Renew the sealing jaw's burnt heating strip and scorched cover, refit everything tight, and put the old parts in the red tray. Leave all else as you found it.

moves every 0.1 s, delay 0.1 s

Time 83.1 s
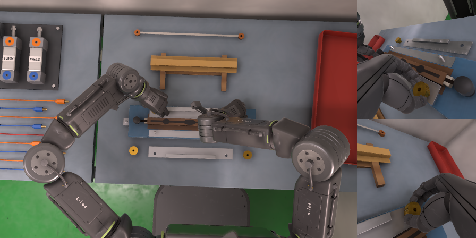C584 R538792288500600500576500566020t514523604i520555605m505556605r492534553l483533548e573700253 L480791290499600500409499541020t510476604i518444605m508443605r492467552l482466547e419729247

R501499499500425500500r500500498l500500498 L500498499501425499500t508476490i499514495m496513495r500500498l500500498
R501499499500429501500t500527488i498490496m500487494r500500498l500500498e577522494 L501498499501428499500t507484495i498510497m499509497r500500498
R501498499501432501500t499525490i499491497m500489495r500500498e574529491 L502498498501433498500t507489497i498508498m500507498r500499498l500500498e486495476
R501499499501436501500t499522492i499493498m500490496r500500498l500500498e568531489 L503499497501436498500t505492498i498508498m500505498r500499498l500499498e490507486
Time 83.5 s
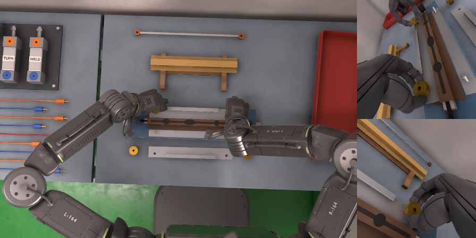C584 R538792288500600499503501600020t515523604i520555604m505556605r492534550l482533546e595703253 L480792290497600499408497460020t512476604i521442605m505443605r492467550l482466545e409728234

R501498500502440501500t498520493i499493498m500490496r500501498e557530488 L502499498501440498500t504490497i498510498m500506498e493519496
R501499500501444501500l500501499 L502498499502444498500t504484495i498511497m500509497r500499499
R501499500501448501500t499520493r500501499l500501499 L501498500503447499500t504476491i497515496m500513495
R501499501501451501500t499521493r500501499e515507494 L501498500502450499500t505470487i497518494m500516493r500499499
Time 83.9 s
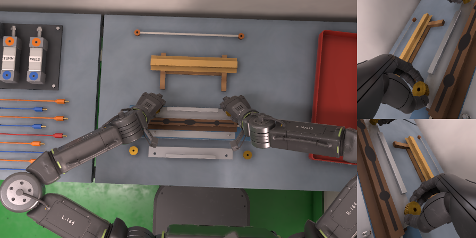C584 R538792287501600499440502580020t513523604i520555604m505556605r492535548l482534544e614711250 L480792289499600498452498412021t513477604i521444605m505443605r492465548l482465543e406731231

R501499502501452501500t500523491i498491497m500488495l500501499e518528501 L501498500502451500500
R500499502501453502500t501526489i498489496m500486494 L501498500501452500500t504472488i498516494m500514494r499499499e527486532
R500499502501451502500t501528489 L501498500501451500500t503475490i497515495m500513495e536472534
R500499501500443502500t500530487i498488496m499486494 L502499500500443500500t502477492i497514496m500511496e555451539
